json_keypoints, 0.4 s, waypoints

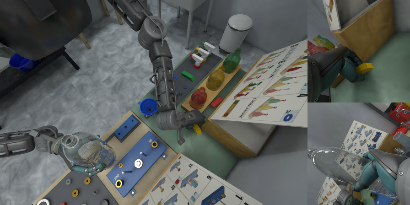R 497 -197 238, 52 85 10, 85 -52 -6, 74, tips 12 3 124, 21 92 125, 4 92 125, -12 94 121. L 665 153 13, 11 8 -99, -35 -93 -11, 33, tips 15 -23 125, 23 -70 125, 7 -71 125, -10 -40 66. Base. Camera 697 -78 710, -34 24 -91, 73 68 -9
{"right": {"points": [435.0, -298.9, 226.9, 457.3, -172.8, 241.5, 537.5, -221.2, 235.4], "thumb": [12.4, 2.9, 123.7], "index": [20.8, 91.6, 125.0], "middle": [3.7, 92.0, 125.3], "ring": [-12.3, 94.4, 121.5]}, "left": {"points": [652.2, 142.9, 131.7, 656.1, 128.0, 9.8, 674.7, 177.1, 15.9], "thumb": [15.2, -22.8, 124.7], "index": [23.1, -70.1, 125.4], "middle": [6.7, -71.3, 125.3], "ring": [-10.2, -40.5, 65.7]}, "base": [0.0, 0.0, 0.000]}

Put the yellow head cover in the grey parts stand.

{"right": {"points": [436.1, -298.8, 228.0, 464.7, -176.6, 241.8, 532.0, -217.2, 236.8], "thumb": [14.7, 25.9, 122.8], "index": [20.9, 77.8, 124.9], "middle": [4.6, 84.3, 125.2], "ring": [-12.2, 90.5, 122.2]}, "left": {"points": [651.0, 143.8, 131.8, 656.8, 134.0, 10.5, 671.5, 172.3, 15.2], "thumb": [15.3, -30.0, 124.7], "index": [24.1, -65.0, 125.4], "middle": [6.7, -65.4, 125.3], "ring": [-10.2, -40.5, 65.8]}, "base": [0.0, -0.1, -0.001]}
